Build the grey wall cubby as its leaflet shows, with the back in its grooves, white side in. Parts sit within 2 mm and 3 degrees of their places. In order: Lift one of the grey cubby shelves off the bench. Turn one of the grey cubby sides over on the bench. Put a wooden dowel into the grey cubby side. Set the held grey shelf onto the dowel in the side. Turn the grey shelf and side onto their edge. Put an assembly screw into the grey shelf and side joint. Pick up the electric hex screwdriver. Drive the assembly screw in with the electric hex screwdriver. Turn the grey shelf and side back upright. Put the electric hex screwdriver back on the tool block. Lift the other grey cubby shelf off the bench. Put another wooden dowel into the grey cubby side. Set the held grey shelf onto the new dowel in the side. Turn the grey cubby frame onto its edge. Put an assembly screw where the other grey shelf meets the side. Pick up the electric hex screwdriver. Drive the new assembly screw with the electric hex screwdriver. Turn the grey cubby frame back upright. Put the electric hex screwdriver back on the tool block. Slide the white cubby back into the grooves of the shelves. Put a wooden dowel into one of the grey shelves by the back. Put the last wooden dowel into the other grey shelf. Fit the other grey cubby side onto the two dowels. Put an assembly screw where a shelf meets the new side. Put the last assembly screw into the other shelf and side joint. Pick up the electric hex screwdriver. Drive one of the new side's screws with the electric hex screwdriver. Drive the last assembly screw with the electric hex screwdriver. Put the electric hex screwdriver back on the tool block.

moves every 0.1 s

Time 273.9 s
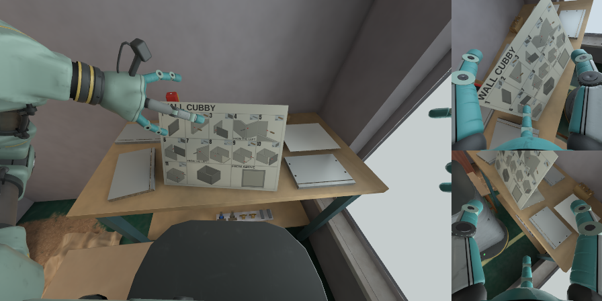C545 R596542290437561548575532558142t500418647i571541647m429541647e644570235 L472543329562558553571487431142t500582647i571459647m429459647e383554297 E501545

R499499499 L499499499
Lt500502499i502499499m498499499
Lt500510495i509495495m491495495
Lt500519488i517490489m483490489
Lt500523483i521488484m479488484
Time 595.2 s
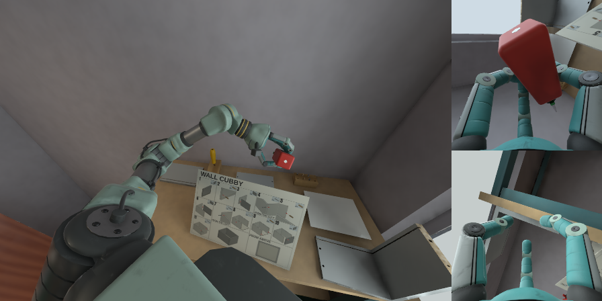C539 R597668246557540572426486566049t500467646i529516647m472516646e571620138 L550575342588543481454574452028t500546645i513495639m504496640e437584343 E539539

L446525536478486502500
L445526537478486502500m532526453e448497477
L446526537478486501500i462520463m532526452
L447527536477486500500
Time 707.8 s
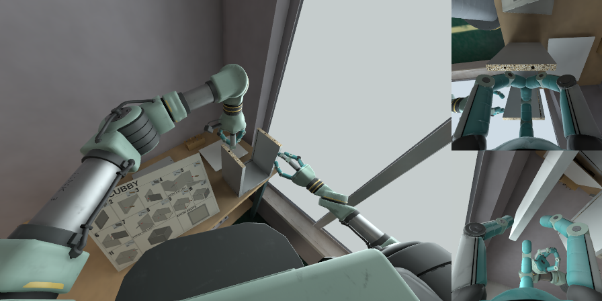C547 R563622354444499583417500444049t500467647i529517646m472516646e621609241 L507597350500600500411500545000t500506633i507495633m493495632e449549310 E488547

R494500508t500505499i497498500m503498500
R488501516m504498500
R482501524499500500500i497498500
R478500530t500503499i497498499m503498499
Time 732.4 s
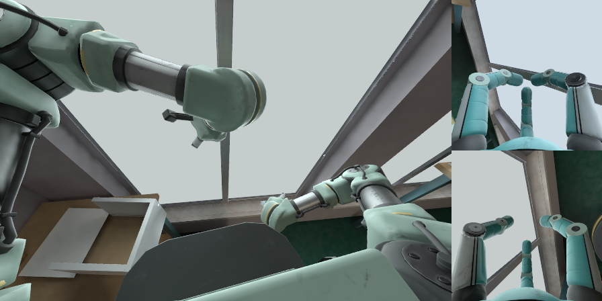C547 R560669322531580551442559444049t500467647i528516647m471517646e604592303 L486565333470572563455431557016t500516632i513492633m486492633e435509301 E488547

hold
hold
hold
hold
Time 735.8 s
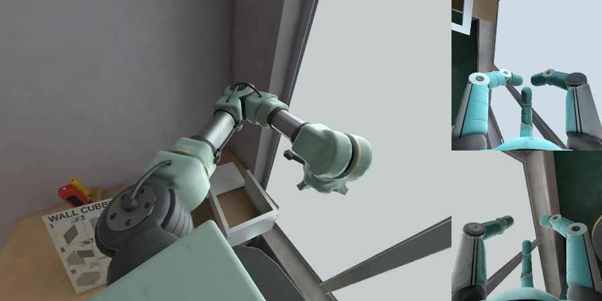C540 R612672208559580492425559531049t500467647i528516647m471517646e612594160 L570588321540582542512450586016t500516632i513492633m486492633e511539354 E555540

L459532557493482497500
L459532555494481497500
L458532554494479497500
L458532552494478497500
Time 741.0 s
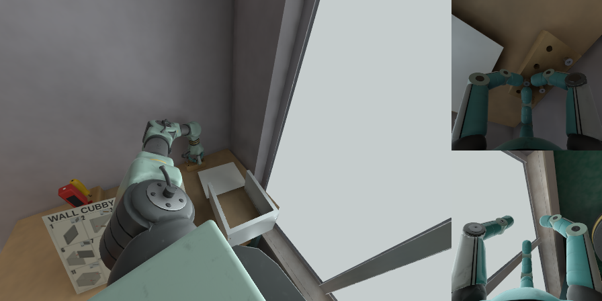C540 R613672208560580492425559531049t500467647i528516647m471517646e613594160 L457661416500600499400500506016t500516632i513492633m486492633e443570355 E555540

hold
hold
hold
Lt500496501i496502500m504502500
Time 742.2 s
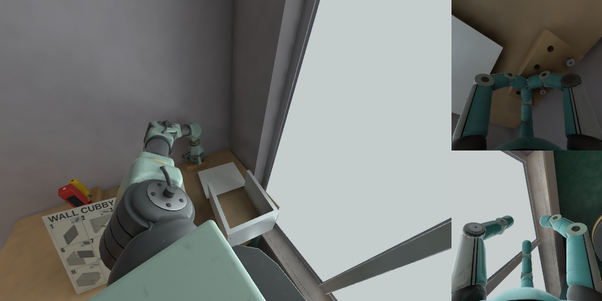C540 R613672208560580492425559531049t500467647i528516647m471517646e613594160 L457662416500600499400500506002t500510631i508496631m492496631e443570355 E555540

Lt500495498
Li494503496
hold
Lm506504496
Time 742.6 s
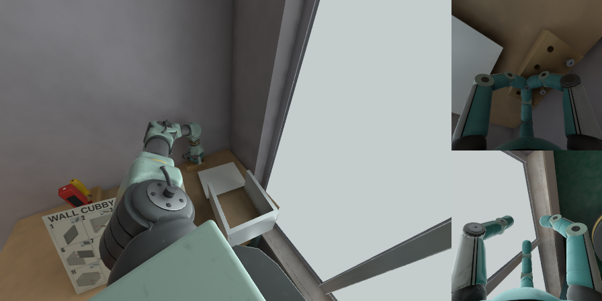C540 R613672208560580492425559531049t500467647i528516647m471517646e613594160 L457662416500600499400500506002t500509631i507496631m492495631e443570355 E555540

hold
hold
R500497495499500498500 L500497498
R501494491499501496500 L500495498
R503491483497502493500 L499490498
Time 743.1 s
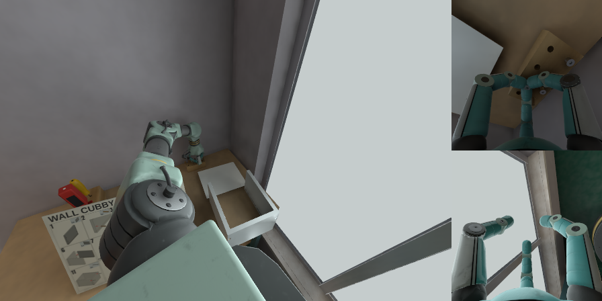C540 R613672207560579491426560530049t500467647i528516647m471517646e613594160 L457662416500600499400500506002t500509632i507495631m492495631e443570355 E555540

R504488478497502490500 L499485499
R504488478496502490500 L499480499
R503489481497502491500 L500476498
R502492488498501494500 L500472498
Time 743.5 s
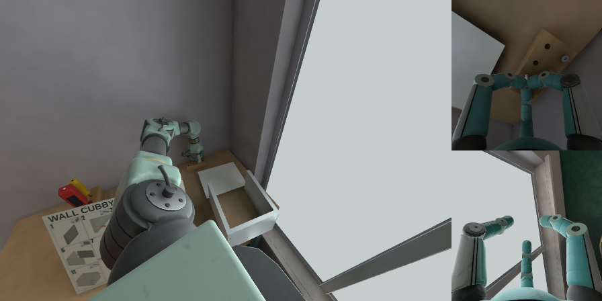C540 R614668201567573487433568530049t500467647i528516647m471517646e611596157 L457657416500600499400500506002t500509632i507495631m492495631e441567355 E555540

L501469499
L504462501501501502500
L508455503502503504500
L514448506503506508500
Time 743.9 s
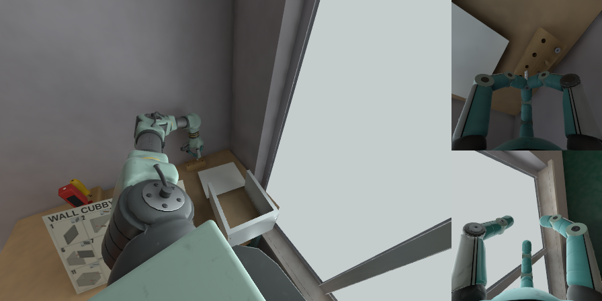C540 R615667199569571486435570529049t500467647i528516647m471517646e611596156 L458647417499600500400499507002t500509632i507495631m492495631e437562354 E555540

L516445509503509512500
L507447510504512515500
L493452508505512515500
L475464501507509511500
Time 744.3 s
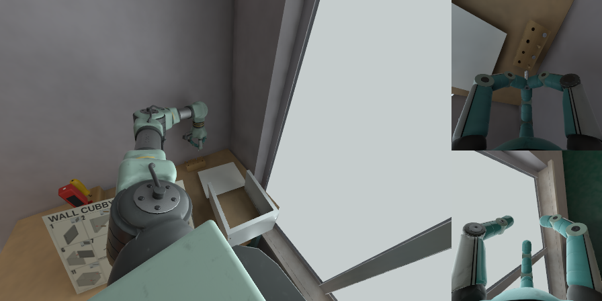C540 R615667199569571486435570529049t500467647i528516647m471517646e611596156 L461632420486599505403486517002t500509632i507495631m492495631e438558355 E555540

L464474494509504505500
L464485489510500499500
L472491488508498496500
L484495491505498496500
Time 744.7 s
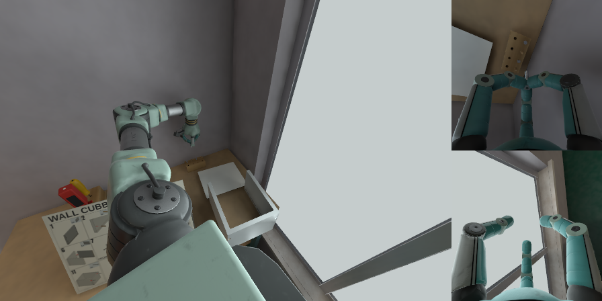C540 R615667199570570486435570529049t500467647i528516647m471517646e611596156 L451626419483598514404481519002t500509632i507495631m492495631e427553350 E555540

hold
L499498497501499498500
hold
hold
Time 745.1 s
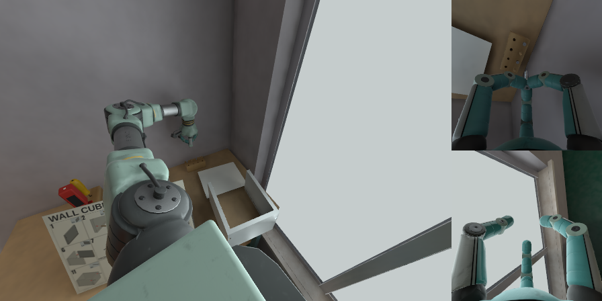C540 R615667200569571486435570529049t500467647i528516647m471517646e611596156 L449625418486598516403483517002t500509632i507495631m492495631e424551348 E555540

hold
hold
hold
R500500497
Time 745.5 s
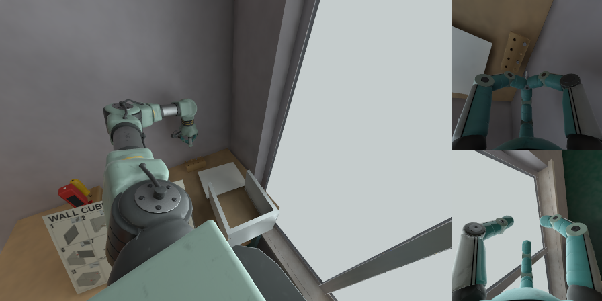C540 R615667200570570486435570529049t500467647i528516647m471517646e611596156 L449625418486598516403484517002t500509632i507495631m492495631e424551348 E555540

R501501496 L500498499
hold
hold
hold
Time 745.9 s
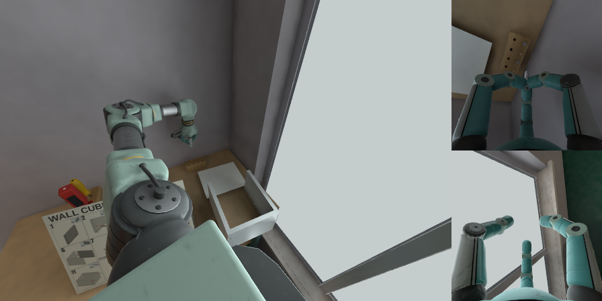C540 R615668199569571486435570529049t500467647i528516647m471517646e611596155 L449625418486598516403484517002t500509632i507495631m492495631e424551348 E555540

hold
B500499500
B501493500
B503482500
Lt500495496i495504496m506503496 B505469500
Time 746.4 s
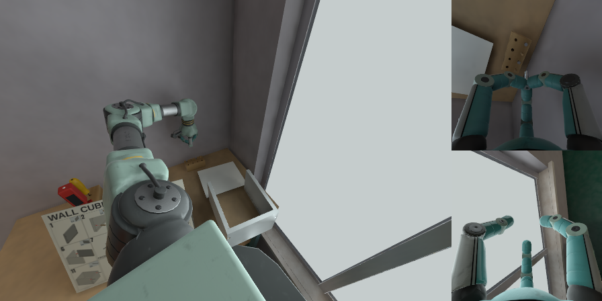C540 R616667198570570486435570529049t500467647i528516647m471517646e612596153 L450626417487598516403484517002t500509632i507495631m492495631e426551346 E555540

B507458500
B508448501
B510440501
B511434501
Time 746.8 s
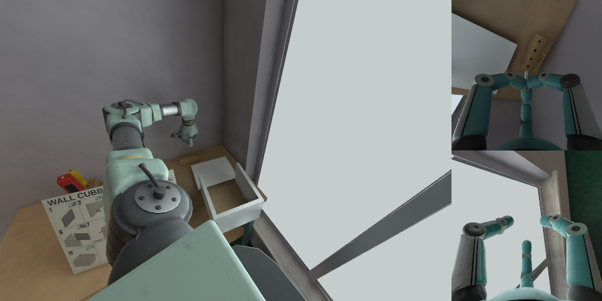C540 R616668198570570486435570529049t500467647i528516647m471517646e611595154 L450625417486598516403483517002t500509631i508496631m492495631e424551347 E555540

B511430500
B511428500
B511428501
B511431501
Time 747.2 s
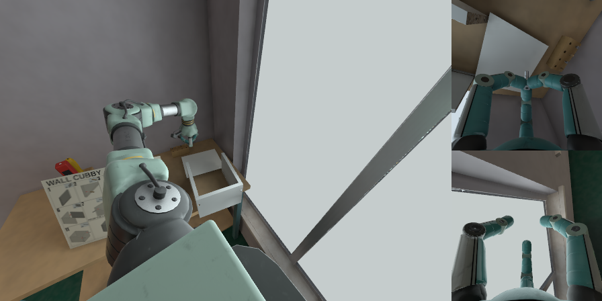C540 R615668199569571486435570529049t500467647i528516647m471517646e611596155 L449625418486598516403484517002t500509631i508495631m492495631e424551348 E555540

B511435501
B510441500
B508450500
B506460500
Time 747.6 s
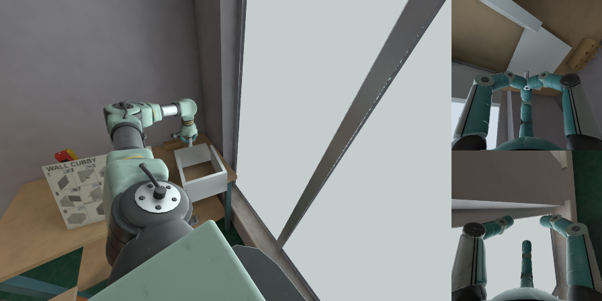C539 R615668199569571486435570529049t500467647i528516647m471517646e611596155 L449625418486598516403483517002t500509631i508496631m492495631e425551347 E555540

L497501501500500500500 B505471500
B503483500
hold
hold
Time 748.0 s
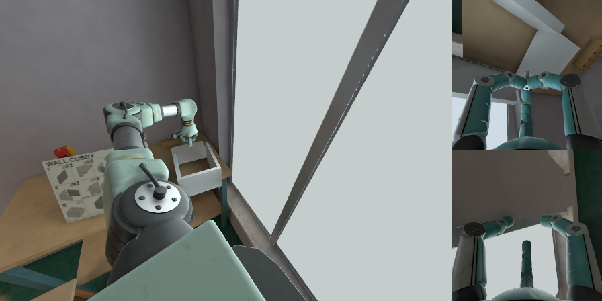C539 R614668200569571486435570529049t500467647i528516647m471517646e609596157 L448625418486598517403483517002t500509631i508495631m492495631e423551349 E555540

hold
hold
hold
hold
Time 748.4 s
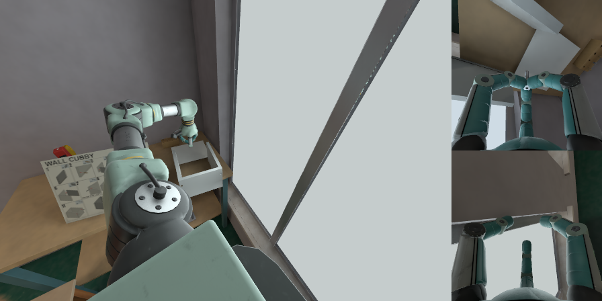C540 R615667199570570486435570529049t500467647i528516647m471517646e611596154 L449626417486598516403483517002t500509631i508496631m492495631e425551347 E555540

hold
L499498499
hold
hold
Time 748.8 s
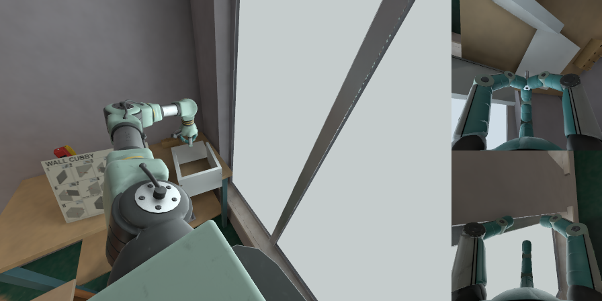C540 R615668199570571486435570529049t500467647i528516647m471517646e611596155 L449625418486598516403483517002t500509631i508496631m492495631e424551348 E555540

hold
hold
hold
hold
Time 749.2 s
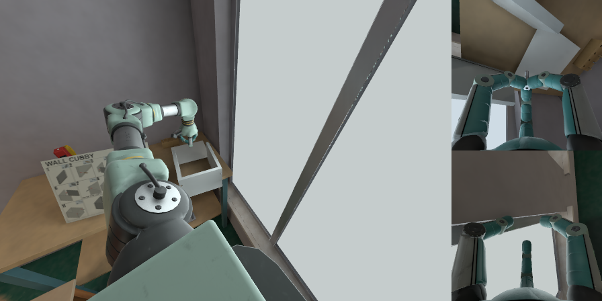C540 R615668199569571486435570529049t500467647i528516647m471517646e611596155 L449625418486598516403483517002t500509631i508496631m492495631e424551348 E555540

L503494499502503502500
L507488500503506505500
L515478500507513509500
L521470500510518513500
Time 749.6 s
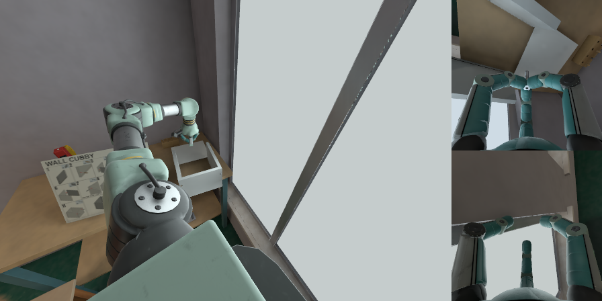C540 R615668199570570486435570529049t500467647i528516647m471517646e611596155 L451623418483597519404479521002t500509631i508496631m492495631e424551348 E555540

L527465498514522516500
L530464497517523518500
L532466494520523519500
L533470491522523518500t500496497i494503497m506504496
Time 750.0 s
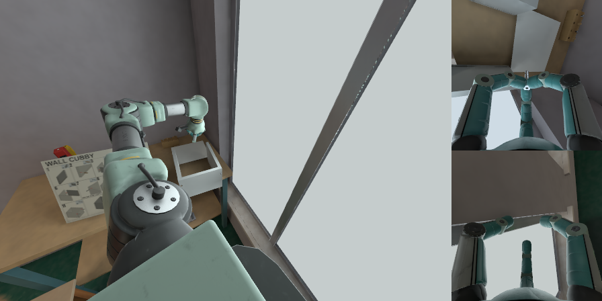C540 R615668199570571486435570529049t500467647i528516647m471517646e611596155 L459613418474588539417459537002t500509631i508496631m492495631e423550348 E555540

L534475487524521516500
L534480484524519514500
L533487481524516512500
L532492478523514510500
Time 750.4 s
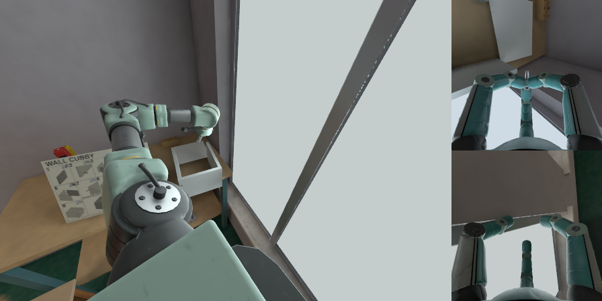C540 R615668199570571486435570529049t500467647i528516647m471517646e611596155 L469606415471571564434437540002t500509631i507495631m492495631e423550348 E555540

L531498474523513507500
L530502470524511505500
L530506464524510502500
L529510458525508500500
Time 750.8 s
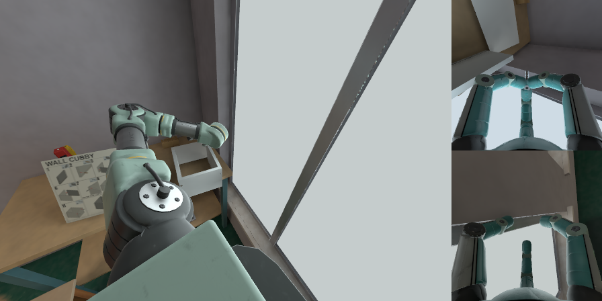C540 R615668199569571486435570529049t500467647i528516647m471517646e611596155 L478606408476551583443424530002t500509631i507495631m492495631e426553349 E555540

L527514452524506498500
L524516449523505496500
L518513457518503495500
L511509469512502496500
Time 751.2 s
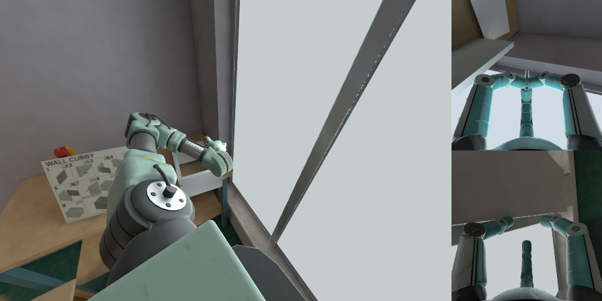C540 R615668199569571486435570529049t500467647i528516647m471517646e611596155 L486610394482531594442420515002t500509631i507495631m492495631e434563353 E555540

L505504481508501497500
L501502487505500498500
L500502489504499498500
L500502489
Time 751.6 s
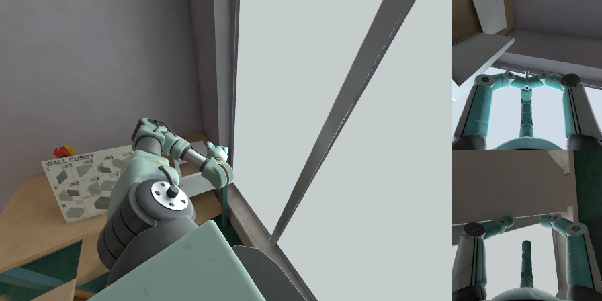C540 R615668199570571486435570529049t500467647i528516647m471517646e611596155 L487612390484524596440421510002t500509631i507495631m492495631e436567353 E555540

L502503489503500498500
L506503488503501498500e502521496
L506503489e497529491
L501502489503500499500e489536484
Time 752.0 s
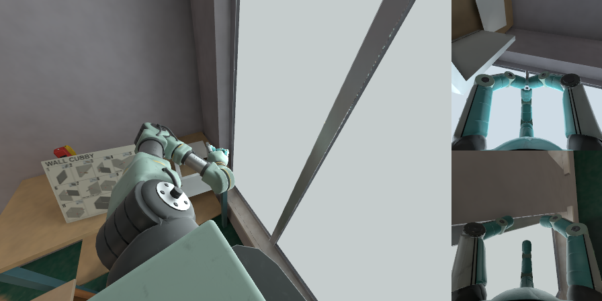C540 R615668199569571486435570529049t500467647i528516647m471517646e610596155 L489613387485522596438422508002t500509631i507495631m492495631e437572352 E555540

L498502489503499499500i494504495e487537482
L497501489504499499500e487536481
L497501489504499498500e490534481
L496504484505499498500e489541475
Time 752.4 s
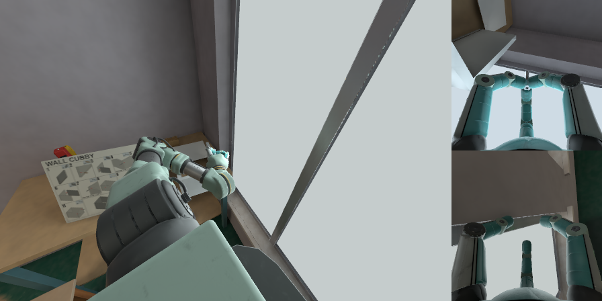C540 R615668199570571486435570529049t500467647i528516647m471517646e611596155 L489614384485519597437422506002t500509631i507495631m492495631e433583347 E555540

L492510472507497496500e486558459
L486517458509495494500e484571444
L476523447510493493500e481573431
L467526442509491495500e478564425
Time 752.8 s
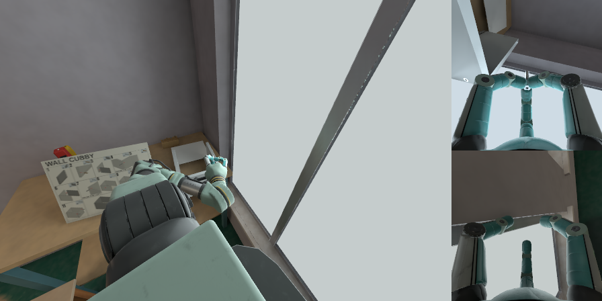C540 R615668199569571486435570529049t500467647i528516647m471517646e610596155 L486618374482514597433426498002t500509631i507496631m492495631e428601333 E555540

L459531442508489498500e475550424
L453534445506489501500e473537424
L450539448505489505500e472526425
L449543451503490508500e472518426
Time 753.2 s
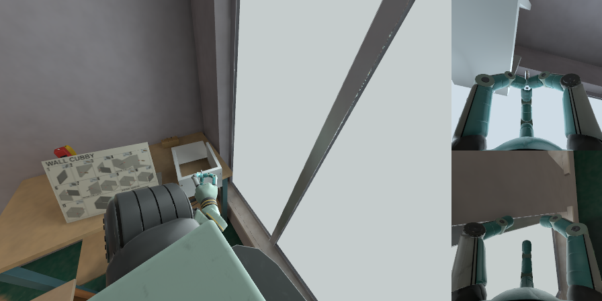C539 R615668199569571486435570529049t500467647i528516647m471517646e611596156 L473628358472507596433427486002t500509631i507496631m492495631e420614311 E555540

L450545455502492511500e475512430
L453544462501493513500e479506437
L460537476501495512500e484501454
L467528491500497509500e488497472
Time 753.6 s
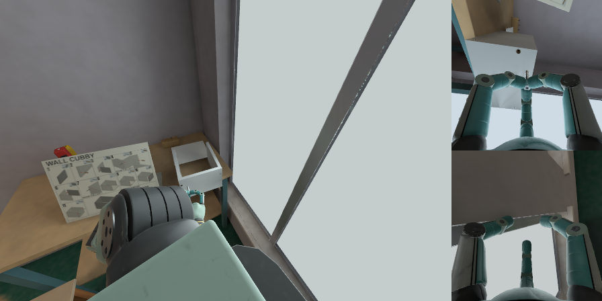C539 R615668199569571486435570529049t500467647i528516647m471517646e611596156 L458641346464501593444420479002t500509631i507496631m492495631e413617291 E555540

L477517504e492495489
L485508510
L492502509
hold
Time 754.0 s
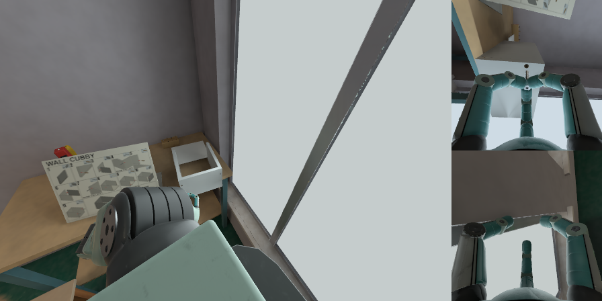C539 R615668199569571486435570529049t500467647i528516647m471517646e611596156 L452646347463500593448417479002t500509631i507496631m492495631e411616289 E555540

hold
L499499500
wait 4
L499500500
hold
